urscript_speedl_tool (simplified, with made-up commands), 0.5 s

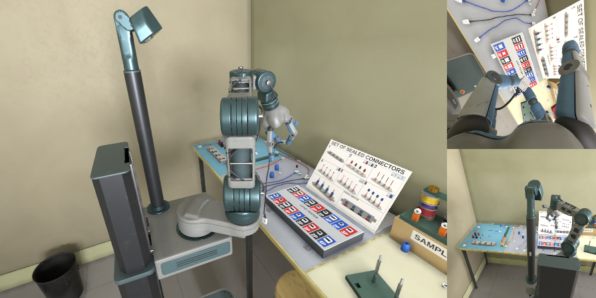R 214 359 868, 36 91 19, 72 -15 -68, 14, tips 0 -17 156, 105 0 152, 0 17 156, -98 0 155. Base. Camera 731, -2 40 92, 100 5 0

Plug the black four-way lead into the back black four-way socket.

speedl(in_tool([0.037, -0.100, -0.014, 0.11, 0.06, 0.75]), a=5)
rq_move(254)
set_thumb([0.000, 0.000, 0.000])
set_index([0.000, 0.000, 0.000])
set_middle([0.000, 0.000, 0.000])
set_ring([0.000, 0.000, 0.000])
set_base([0.000, 0.000, 0.000])
